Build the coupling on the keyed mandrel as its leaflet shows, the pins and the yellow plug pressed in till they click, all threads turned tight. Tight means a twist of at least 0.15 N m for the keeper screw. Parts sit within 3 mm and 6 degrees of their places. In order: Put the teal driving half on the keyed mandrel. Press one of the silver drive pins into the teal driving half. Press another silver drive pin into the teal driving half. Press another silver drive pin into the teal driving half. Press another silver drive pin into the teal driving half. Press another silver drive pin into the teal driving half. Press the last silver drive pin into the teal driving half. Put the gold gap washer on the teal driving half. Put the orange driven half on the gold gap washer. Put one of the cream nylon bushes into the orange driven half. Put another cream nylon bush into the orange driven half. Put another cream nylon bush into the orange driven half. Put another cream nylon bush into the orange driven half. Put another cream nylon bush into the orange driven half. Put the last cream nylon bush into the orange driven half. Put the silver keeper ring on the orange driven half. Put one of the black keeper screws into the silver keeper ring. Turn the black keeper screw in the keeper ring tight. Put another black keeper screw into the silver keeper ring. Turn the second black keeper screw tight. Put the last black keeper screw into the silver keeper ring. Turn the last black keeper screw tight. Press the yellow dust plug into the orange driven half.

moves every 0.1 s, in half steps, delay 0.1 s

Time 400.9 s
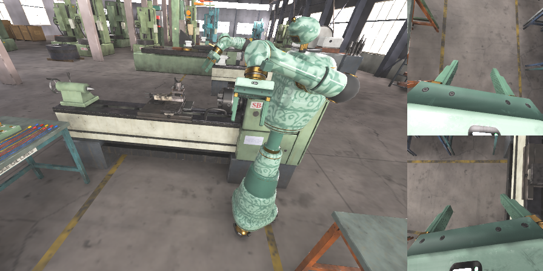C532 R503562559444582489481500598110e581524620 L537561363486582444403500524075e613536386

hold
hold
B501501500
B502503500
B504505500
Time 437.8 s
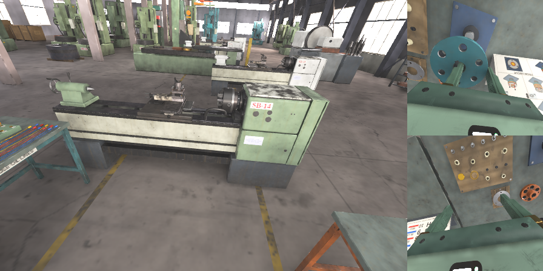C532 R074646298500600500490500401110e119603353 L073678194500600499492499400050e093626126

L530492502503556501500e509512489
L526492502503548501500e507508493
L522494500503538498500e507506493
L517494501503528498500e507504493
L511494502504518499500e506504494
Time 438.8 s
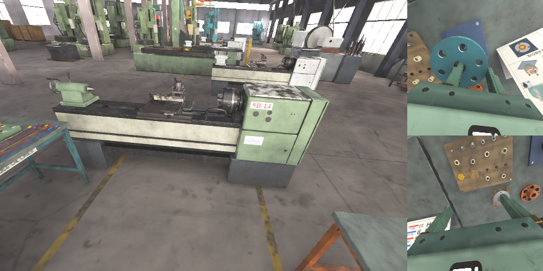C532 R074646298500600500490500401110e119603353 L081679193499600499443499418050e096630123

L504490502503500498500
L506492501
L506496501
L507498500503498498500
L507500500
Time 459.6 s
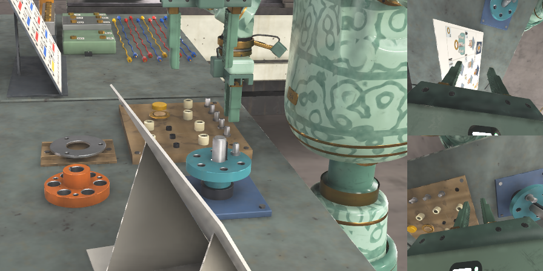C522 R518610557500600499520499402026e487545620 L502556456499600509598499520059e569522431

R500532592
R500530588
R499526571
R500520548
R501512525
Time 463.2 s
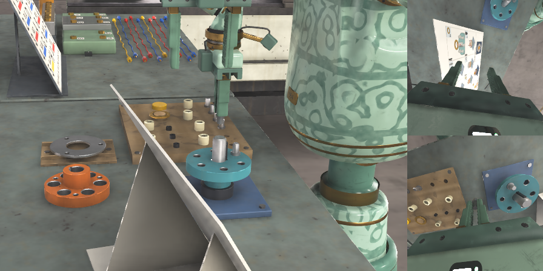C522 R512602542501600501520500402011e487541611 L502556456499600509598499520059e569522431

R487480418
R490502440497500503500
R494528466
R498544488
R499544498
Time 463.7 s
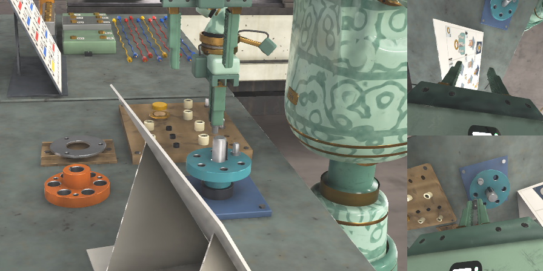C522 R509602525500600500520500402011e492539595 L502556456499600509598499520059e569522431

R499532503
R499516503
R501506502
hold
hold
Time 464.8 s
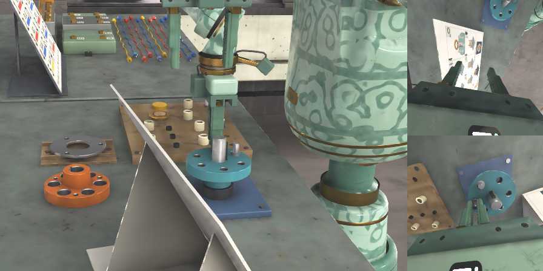C522 R509610525501600500520500402011e493544594 L502556456499600509598499520059e569522431

R500512500
R500514500
R500516500
R500516500
R500518500
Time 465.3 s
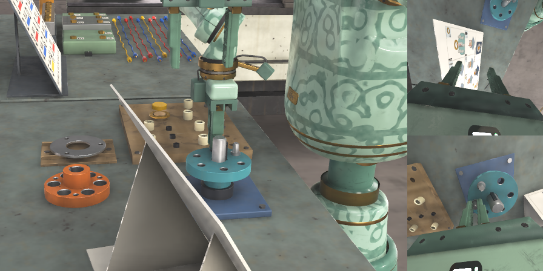C522 R509612525500600500520500402011e493546594 L502556456499600509598499520059e569522431

R500522500
R500516500
R500504500
R500500500
R500494500
hold
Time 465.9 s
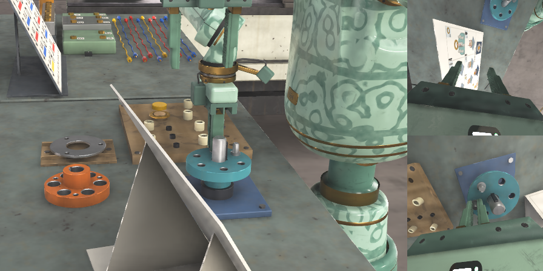C522 R509613525500600500520500402011e494546594 L502556456499600509598499520059e569522431

hold
R501498502
hold
hold
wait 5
R501500502500500500510
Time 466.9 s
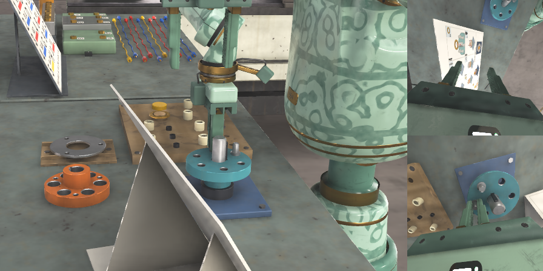C522 R509613525500600500520500402011e493546595 L502556456499600509598499520059e569522431

R501500502500500500507
hold
hold
R500494500
R500474500
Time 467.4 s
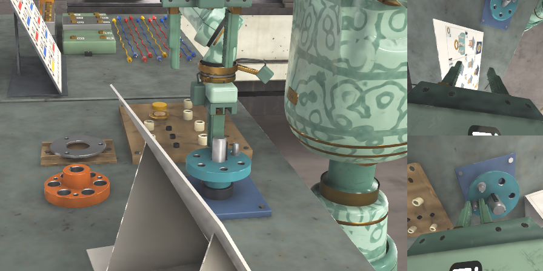C522 R509613525500600500520499402018e493546595 L502556456499600509598499520059e569522431

R501452502
R501444510
R503448524
R505472551
R506498573500500500508
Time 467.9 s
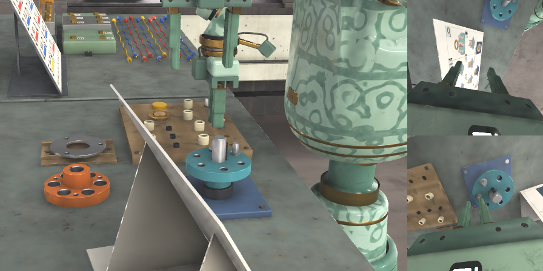C522 R509601529500600499520499402018e491540597 L502556456499600509598499520059e569522431

R507516590
R510524600
R511528601
R511530603
R511530603
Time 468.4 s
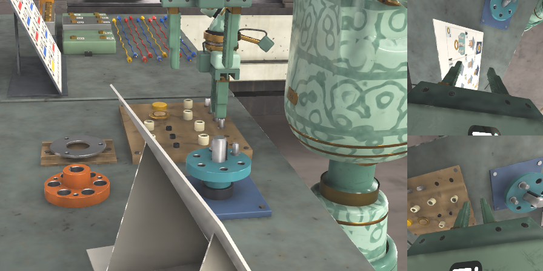C522 R512607556500600499520499402026e486542623 L502556456499600509598499520059e569522431

R511530603502500499500
R511530603
R511530601
R510528598
R509526589
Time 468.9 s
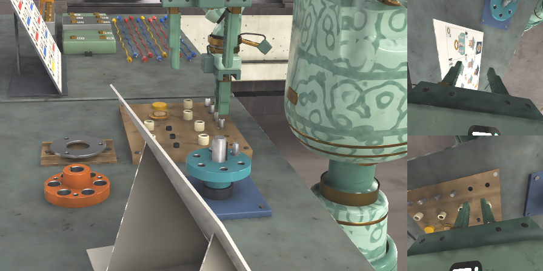C522 R514614581500600499520499402026e488544644 L502556456499600509598499520059e569522431

R509522568
R505518542
R502510518
hold
hold
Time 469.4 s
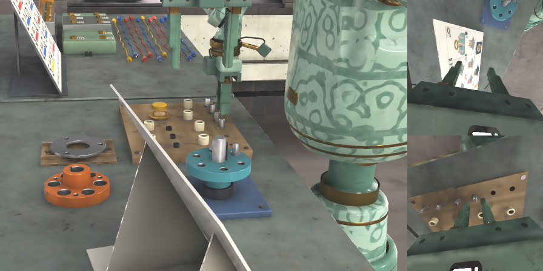C522 R515619594500600499520499402026e494545660 L502556456499600509598499520059e569522431

R500498500
R501502502
R501512502
R500524500503500501500
R500530500
R500532500
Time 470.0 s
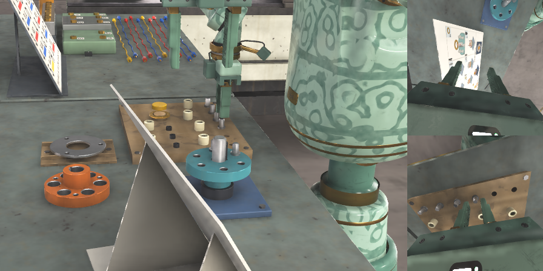C522 R515622594500600501520501402026e494547659 L502556456499600509598499520059e569522431

R500526500
R502516499
hold
hold
R501498502500500500474
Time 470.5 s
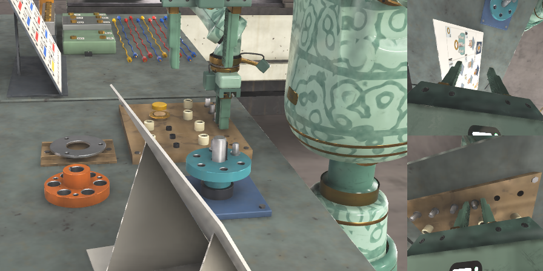C522 R515627594500600501520501402026e495550658 L502556456499600509598499520059e569522431

hold
hold
R500500500
hold
R500494500
R500486500
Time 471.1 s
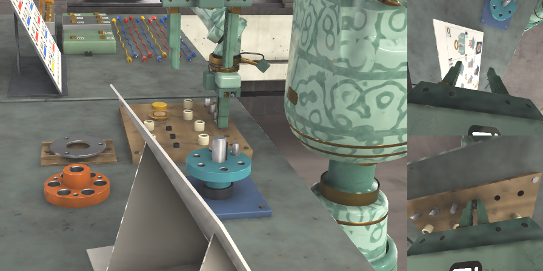C522 R515627594500600501520501402011e495550659 L502556456499600509598499520059e569522431

R500472500
R500462500
R498458488
R495460472
R492462446
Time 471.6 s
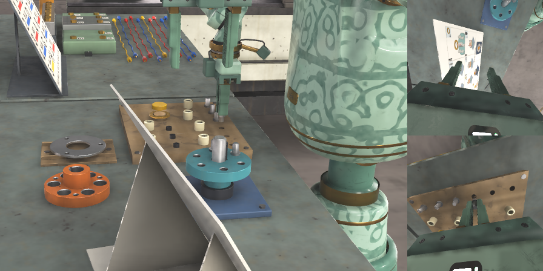C522 R515619592500600501520501402011e494546658 L502556456499600509598499520059e569522431

R486464423
R483466407
R482466401
R483468398498500501500
R483468398
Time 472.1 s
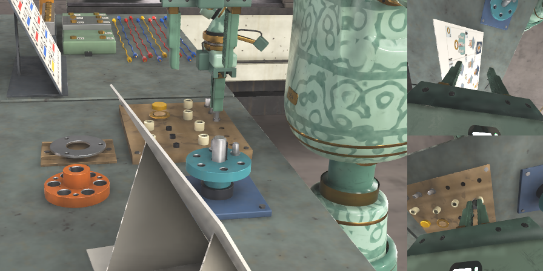C522 R511609569500600501520501402011e487543638 L502556456499600509598499520059e569522431

R481468399
R482470401
R482470401
R481468399
R481470399
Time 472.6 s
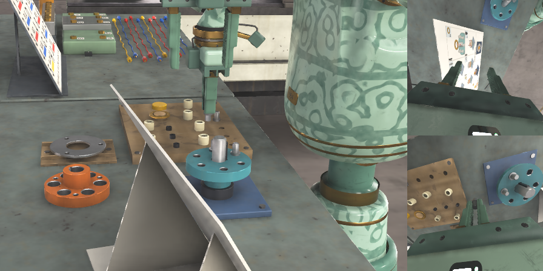C522 R505600539500600501520501402011e487538608 L502556456499600509598499520059e569522431

R482476401496500501500
R484490415
R486508435
R491528459
R495544483
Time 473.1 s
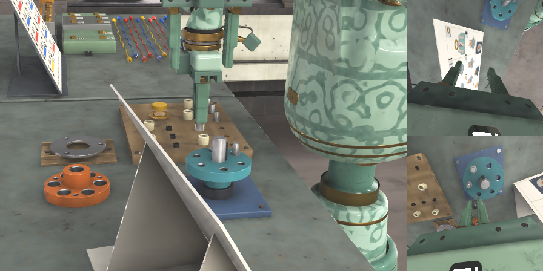C522 R502599520500600500520500402011e493536592 L502556456499600509598499520059e569522431

R497546497
R499536503
R501522502
hold
hold
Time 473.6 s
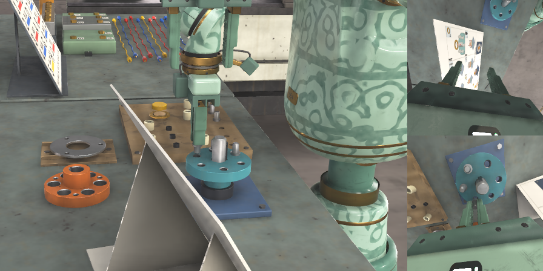C522 R501608518500600500520500402011e495542589 L502556456499600509598499520059e569522431

hold
R498502501
R500506500
R500510500
R500510500
R500510500
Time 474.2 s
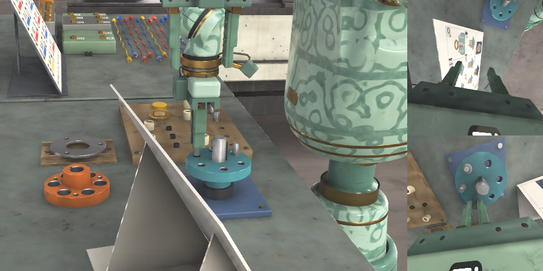C522 R501609518500600500520500402011e495543589 L502556456499600509598499520059e569522431

R500512500
R500512500
R500514500
R500514500
R500518500
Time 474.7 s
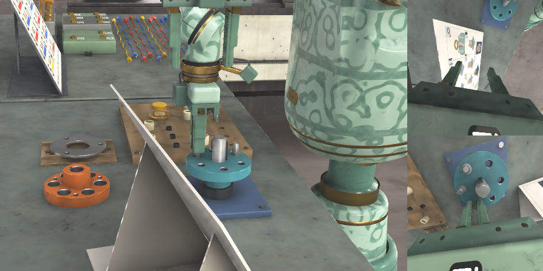C522 R501611518500600500520500402011e496544589 L502556456499600509598499520059e569522431

R500522500
hold
R501508502
R501502502
R501496502
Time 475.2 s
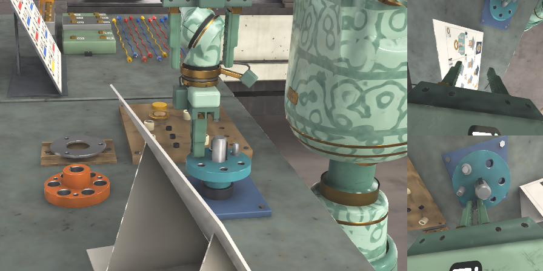C522 R501613518499600500520500402011e496545589 L502556456499600509598499520059e569522431

R500494500
hold
hold
R501498502
hold
hold
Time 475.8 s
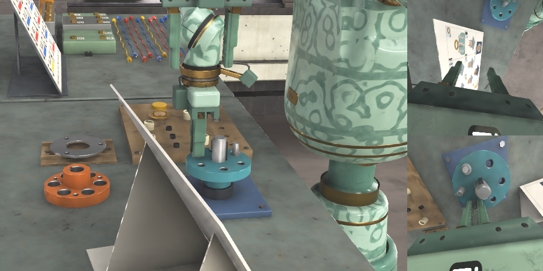C522 R501613518500600500520500402011e496545589 L502556456499600509598499520059e569522431

hold
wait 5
R501498502500500500510
R501498502500500500507
hold
R502500499
